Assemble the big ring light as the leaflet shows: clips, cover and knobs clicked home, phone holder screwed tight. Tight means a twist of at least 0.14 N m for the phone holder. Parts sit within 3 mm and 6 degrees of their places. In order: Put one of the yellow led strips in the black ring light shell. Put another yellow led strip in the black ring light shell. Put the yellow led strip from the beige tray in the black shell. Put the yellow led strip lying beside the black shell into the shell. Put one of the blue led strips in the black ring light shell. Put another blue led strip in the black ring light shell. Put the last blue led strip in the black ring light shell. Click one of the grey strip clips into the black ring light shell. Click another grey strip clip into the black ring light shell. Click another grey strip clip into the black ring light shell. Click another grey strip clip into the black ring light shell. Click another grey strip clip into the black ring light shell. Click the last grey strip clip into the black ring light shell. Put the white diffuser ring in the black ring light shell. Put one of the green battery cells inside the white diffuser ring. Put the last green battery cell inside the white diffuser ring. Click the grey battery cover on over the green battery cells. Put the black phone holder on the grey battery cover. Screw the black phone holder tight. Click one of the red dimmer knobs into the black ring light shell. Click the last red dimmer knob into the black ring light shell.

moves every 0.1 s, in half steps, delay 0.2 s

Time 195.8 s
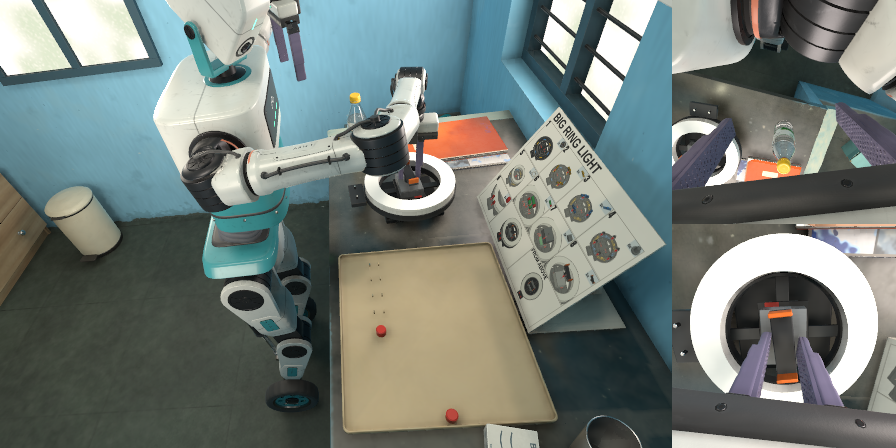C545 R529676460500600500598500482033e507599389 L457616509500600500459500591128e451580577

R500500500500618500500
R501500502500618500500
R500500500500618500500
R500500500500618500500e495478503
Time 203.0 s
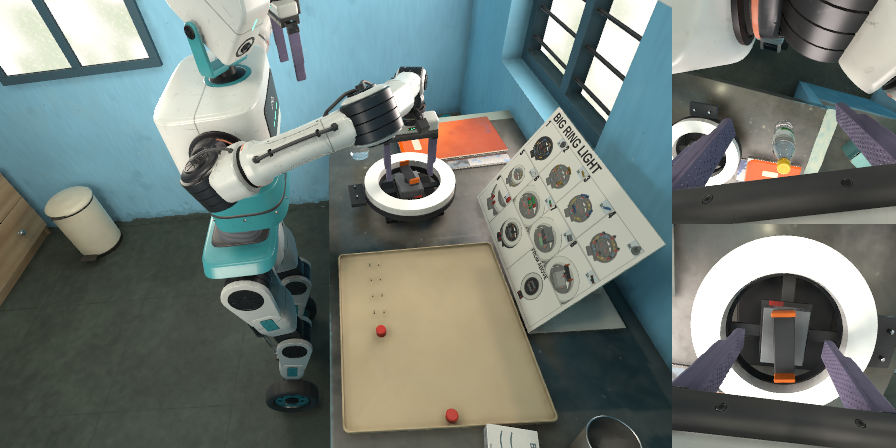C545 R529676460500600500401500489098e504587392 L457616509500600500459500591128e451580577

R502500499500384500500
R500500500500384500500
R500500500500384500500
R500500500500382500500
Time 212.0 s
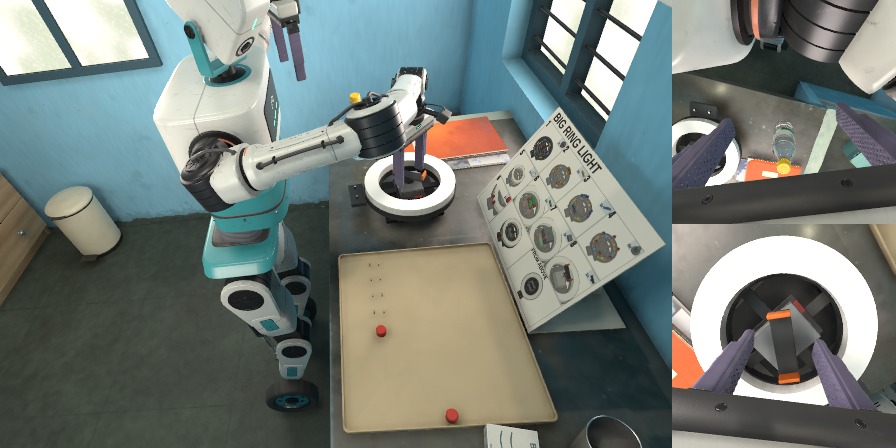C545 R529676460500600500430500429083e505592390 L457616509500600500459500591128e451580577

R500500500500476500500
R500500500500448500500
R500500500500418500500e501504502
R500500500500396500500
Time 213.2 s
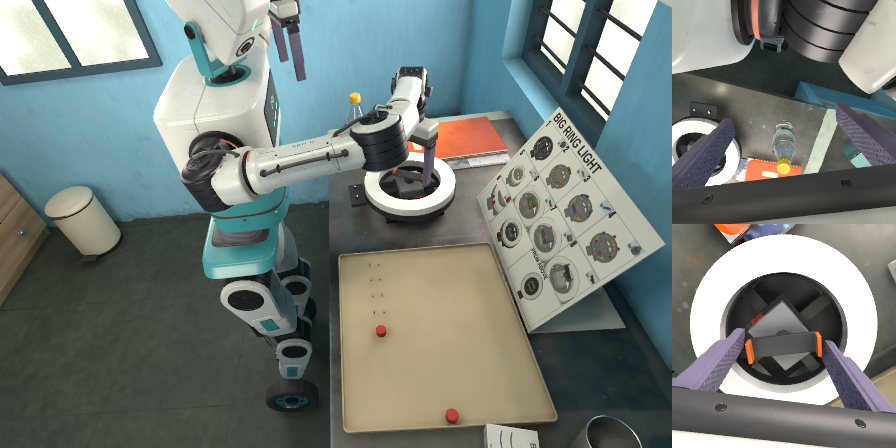C545 R529676460500600500580500440098e506598389 L457616509500600500459500591128e451580577

R500500500500382500500e501504502
R500502500499382498460
R500500500500384500460
R500500500500392500460
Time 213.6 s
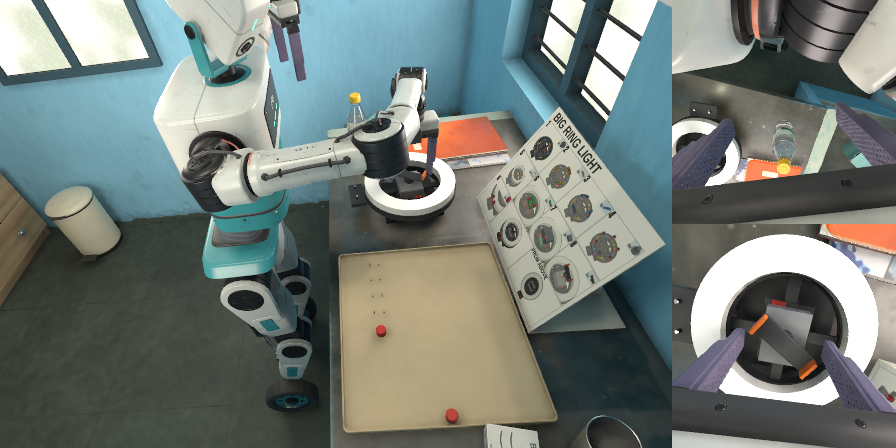C545 R529676460500600500597500526098e507600388 L457616509500600500459500591128e451580577

R502500499500432500460
R500500500500476500462
hold
hold
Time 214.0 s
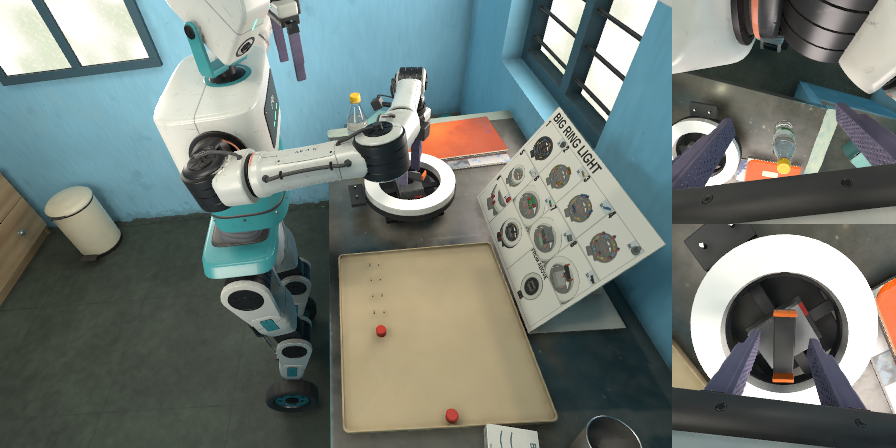C545 R529676460500600500554500584052e507602388 L457616509500600500459500591128e451580577

hold
hold
R500500500500542500500
R500500500500586500500
R500500500500600500500
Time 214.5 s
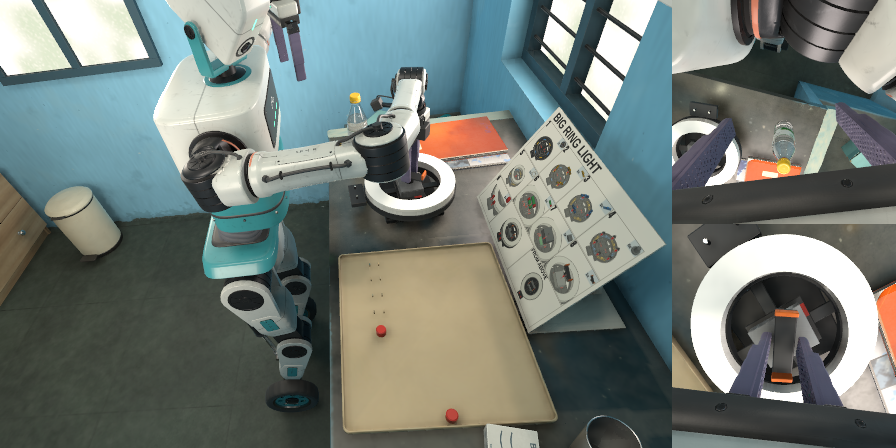C545 R529676460500600500553500585032e507602388 L457616509500600500459500591128e451580577

R500500500500598500500
R500500500500582500500e499488506
R500502500500564500500
R500502500500548500500
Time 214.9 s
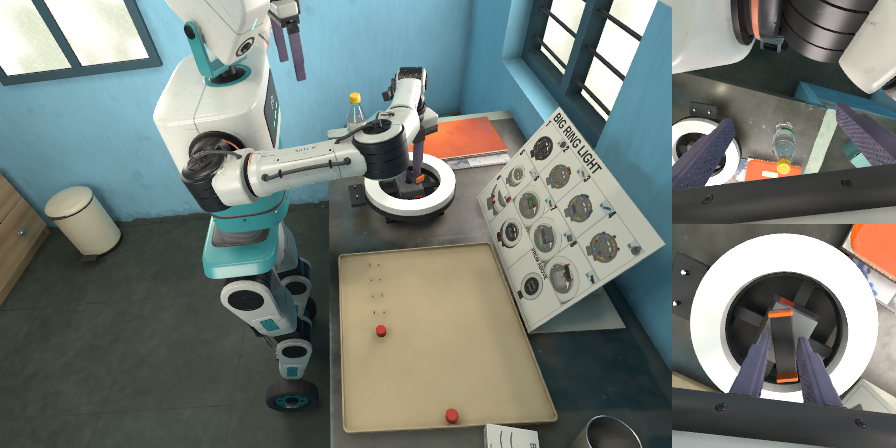C545 R529676460500600500595500531033e507601388 L457616509500600500459500591128e451580577

R500502500500538500500
R500502500500528500500
R500504500500522500500
R500504500500516500500
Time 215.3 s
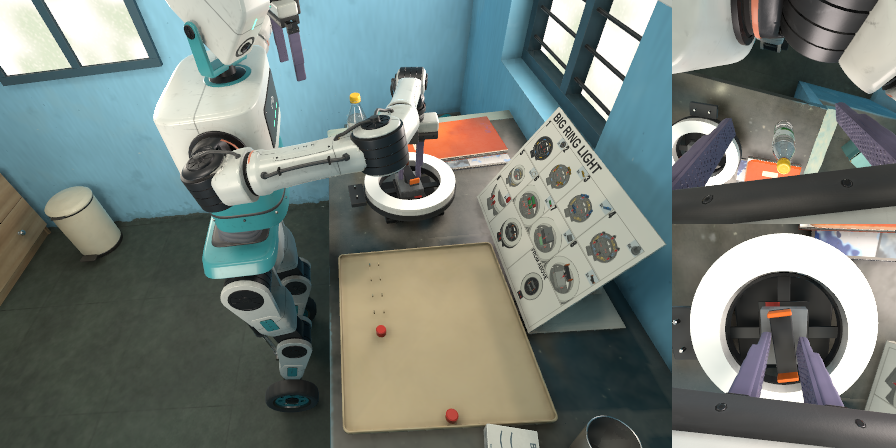C545 R529676460500600500600500492033e507599389 L457616509500600500459500591128e451580577

R500504500500510500500
R500504500500506500500
hold
hold
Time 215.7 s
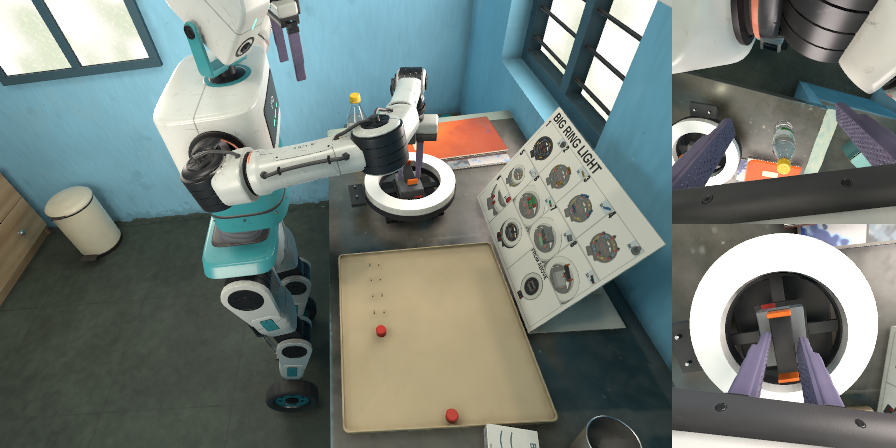C545 R529676460500600500598500480034e507599389 L457616509500600500459500591128e451580577

R500504500500500500505
hold
hold
hold
hold
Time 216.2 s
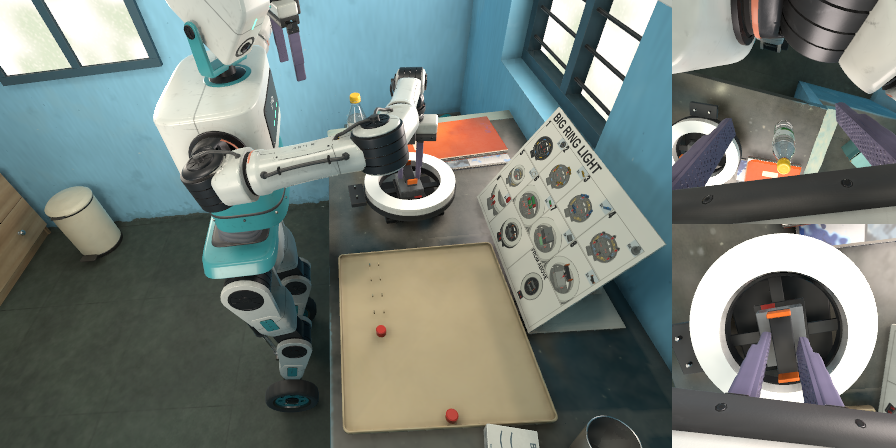C545 R529676460500600500598499479037e507599389 L457616509500600500459500591128e451580577

hold
R500482500
R500464500
R498458494
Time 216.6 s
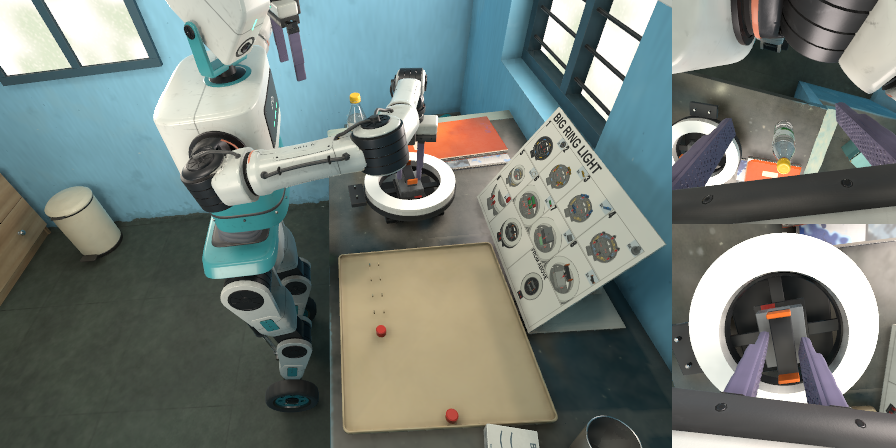C545 R529676460500600500598500479039e507599389 L457616509500600500459500591128e451580577

R495462482
R486474449
R477492416501500502503
R471508393
